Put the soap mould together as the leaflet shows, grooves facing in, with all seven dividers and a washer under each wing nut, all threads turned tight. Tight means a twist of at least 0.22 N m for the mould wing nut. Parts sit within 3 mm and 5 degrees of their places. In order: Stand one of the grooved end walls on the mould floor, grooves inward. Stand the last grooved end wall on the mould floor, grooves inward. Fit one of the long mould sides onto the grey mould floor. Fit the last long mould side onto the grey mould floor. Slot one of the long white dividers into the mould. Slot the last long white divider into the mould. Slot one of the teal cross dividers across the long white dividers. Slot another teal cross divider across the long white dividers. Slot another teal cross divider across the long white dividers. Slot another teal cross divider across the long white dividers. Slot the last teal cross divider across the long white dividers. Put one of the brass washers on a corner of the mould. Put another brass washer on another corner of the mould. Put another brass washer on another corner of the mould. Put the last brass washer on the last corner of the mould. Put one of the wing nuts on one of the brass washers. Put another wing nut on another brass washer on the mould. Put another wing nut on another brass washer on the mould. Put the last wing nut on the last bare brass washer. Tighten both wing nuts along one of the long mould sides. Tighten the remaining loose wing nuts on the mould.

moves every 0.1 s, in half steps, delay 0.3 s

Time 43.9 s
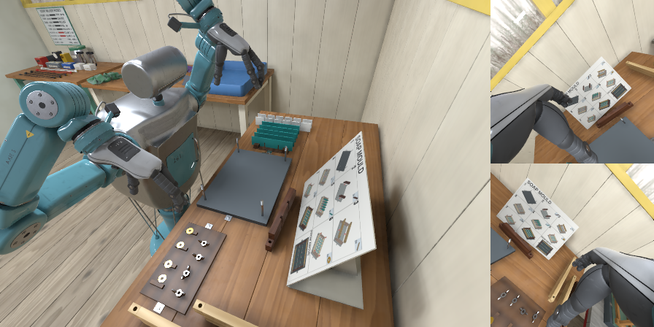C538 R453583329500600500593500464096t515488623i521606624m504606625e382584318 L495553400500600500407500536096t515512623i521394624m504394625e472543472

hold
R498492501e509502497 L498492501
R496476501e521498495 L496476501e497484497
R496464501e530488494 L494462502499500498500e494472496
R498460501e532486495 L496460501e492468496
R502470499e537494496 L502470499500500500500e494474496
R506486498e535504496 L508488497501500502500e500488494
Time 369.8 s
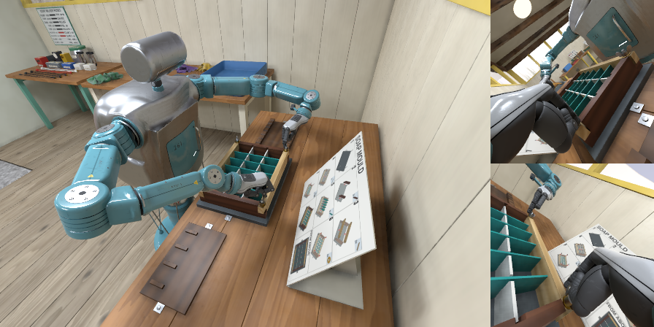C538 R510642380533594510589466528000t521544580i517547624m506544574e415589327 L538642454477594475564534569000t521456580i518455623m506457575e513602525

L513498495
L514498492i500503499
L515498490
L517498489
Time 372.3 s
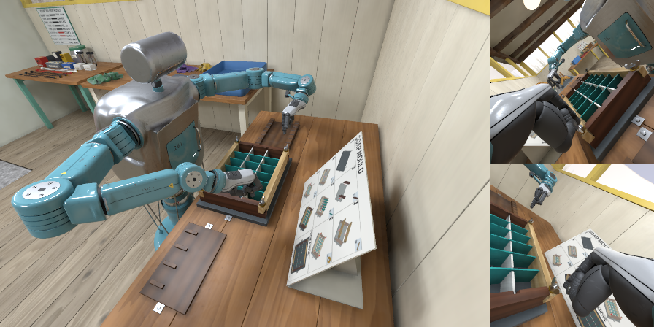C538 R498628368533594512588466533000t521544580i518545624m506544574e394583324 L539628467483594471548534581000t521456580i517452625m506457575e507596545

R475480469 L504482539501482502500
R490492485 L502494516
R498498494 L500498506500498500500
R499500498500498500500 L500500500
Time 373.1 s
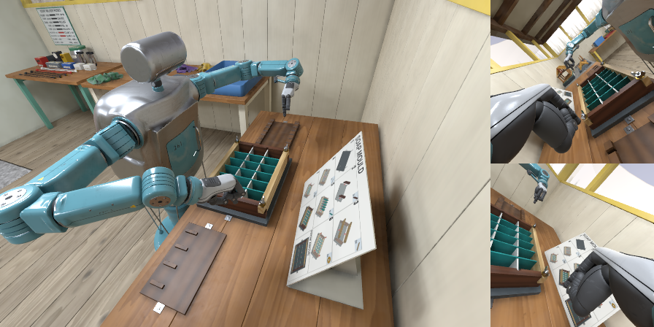C538 R488620356531594515585466540000t521544580i518547624m506544574e383587325 L541620482491594467524534591000t521456580i518453624m506457575e498593559

hold
Lt500500505i499494502m500500502
Lt499505525i499476505m499498517
Lt496527541i501463504m498479539
Lt495551537i502455500m498455545
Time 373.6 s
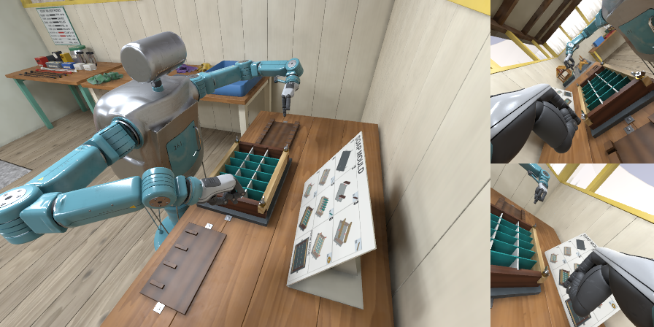C538 R488620356531594514585466540000t521544580i518547624m506544574e383587325 L541620482491594467525534591000t521456581i517452625m506457575e498593559

Lt496548520i505462495m499445533
Lt498532503m500456512
Lt499514498i502489497m500476502
Lm500490499
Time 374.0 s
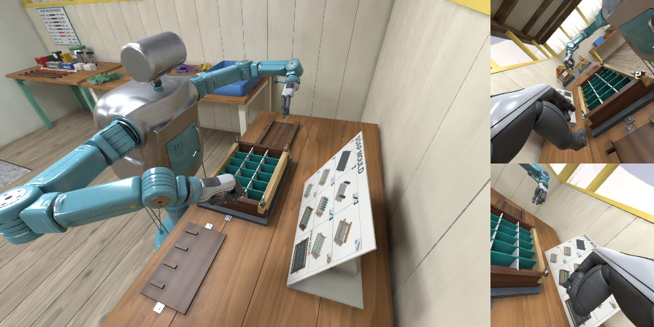C538 R488620356531594514585466540000t521544580i518547624m506544574e383587325 L541620482491594467525534591071t516498625i519405627m504419624e498593559

Lm500496500
Lt500501500
Rt500501502i499504501m500500501
Rt499499518i498518504m500501512
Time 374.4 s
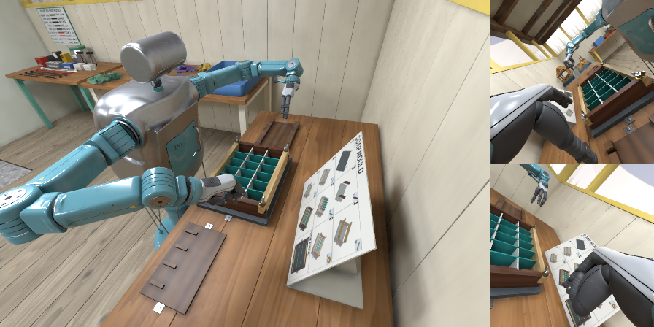C538 R488620356531594514585466540000t521544580i518547624m506544574e383587325 L541620482491594467525534591096t515512623i521395624m504394625e498593559

Rt497481538i500534505m499510532
Rt495458541i502548501m498538547
Rt495447525i504543496m498559538
Rt497461508i504528495m499545520
Rt499480498m500527502
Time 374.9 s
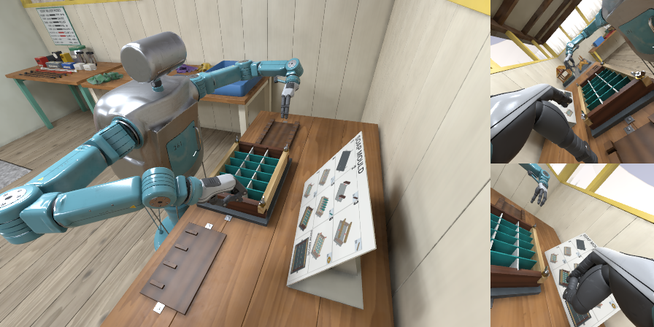C538 R488620356531594514585466540041t517519622i518585629m504563616e383587325 L541620482491594467525534591096t515512623i521395624m504394625e498593559

Rt500492498m500512499
Rt500497499
hold
hold
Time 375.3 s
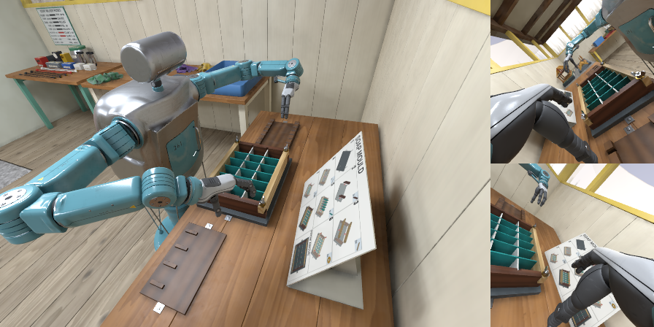C538 R488620356531594514585466540096t515489623i521602625m504602625e383587325 L541620482491594467525534591096t515512623i521395624m504394625e498593559

hold
hold
hold
hold
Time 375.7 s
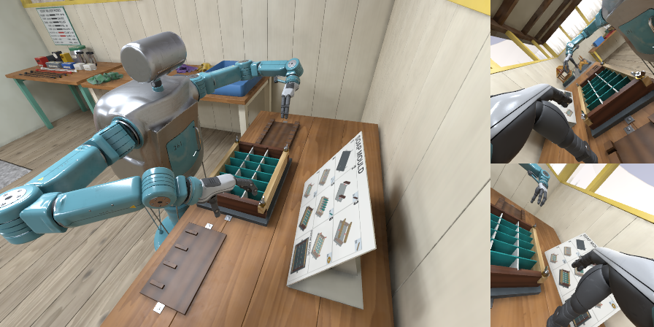C538 R488620356531594514585466540096t515488623i521602625m504606625e383587325 L541620482491594467525534591096t515512623i521395624m504394625e498593559

hold
hold
hold
hold
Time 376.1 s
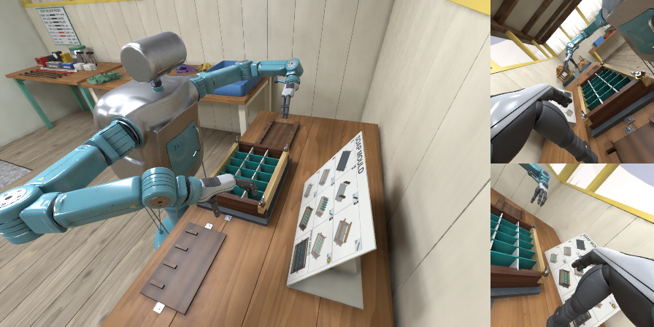C538 R488620356531594514585466540096t515488623i521602625m504606625e383587325 L541620482491594467525534591096t515512623i521395624m504394625e498593559

hold
hold
hold
hold
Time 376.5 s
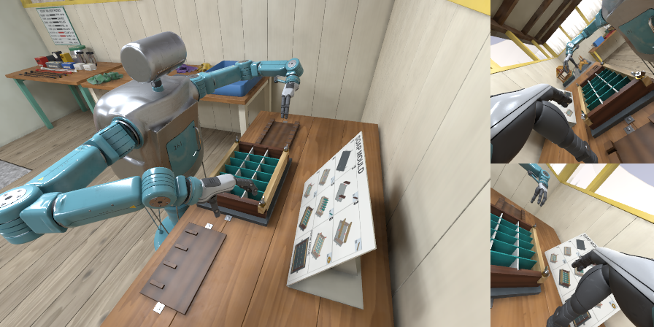C538 R488620356531594514585466540096t515488623i521602625m504606625e383587325 L541620482491594467525534591096t515512623i521395624m504394625e498593559

done
